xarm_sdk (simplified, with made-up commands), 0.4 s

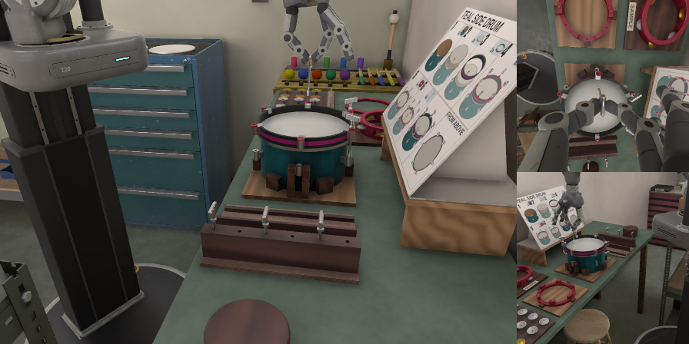R 399 472 282, 9 5 -99, 86 50 10, 2, tips 0 -13 175, 30 94 176, 0 12 177, -30 95 176. Base. Camera 954 -342 468, -59 65 -47, 75 66 -2
arm.set_servo_cartesian([399.2, 472.2, 281.9, 174.0, 0.1, 120.1])
arm.set_gripper_position(9)
arm.move_thumb(0.0, -13.2, 174.9)
arm.move_index(30.3, 94.3, 176.3)
arm.move_middle(0.0, 11.7, 177.0)
arm.move_ring(-30.3, 94.9, 176.0)
base.move(0.0, 0.0, 0.0)

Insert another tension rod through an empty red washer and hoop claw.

arm.set_servo_cartesian([384.2, 496.2, 282.7, 173.8, -0.1, 120.2])
arm.set_gripper_position(0)
arm.move_thumb(0.0, -0.5, 168.9)
arm.move_index(30.3, 94.0, 176.5)
arm.move_middle(0.0, -7.5, 167.7)
arm.move_ring(-30.3, 94.8, 176.1)
base.move(-0.1, 0.0, 0.0)
